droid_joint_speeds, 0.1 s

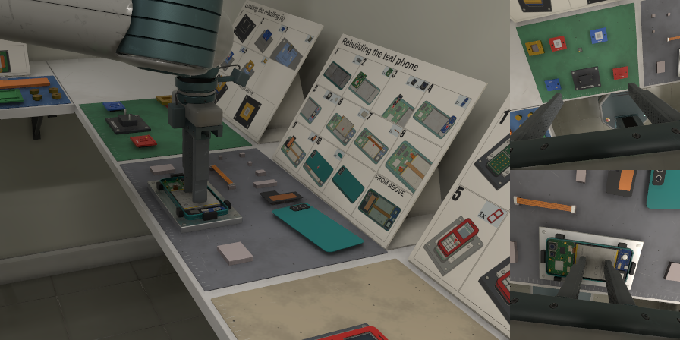R joints 86 41 -103 112 -99 77 -109, 547 -191 855, 0 0 -100, 3 -100 0, 36. L joints 99 48 -86 111 -80 98 -115, 555 247 1073, 0 0 -100, 0 -100 0, 128. Torso joints 712. Base. Camera 229 -1166 1314, 38 85 -38, 92 -39 4

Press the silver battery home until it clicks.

[-0.05, -0.02, -0.02, -0.04, -0.04, -0.03, -0.01, 0.72, 0.00, -0.01, 0.00, -0.02, 0.00, 0.00, -0.01, 0.00, 0.000, 0.000, 0.000, 0.00]
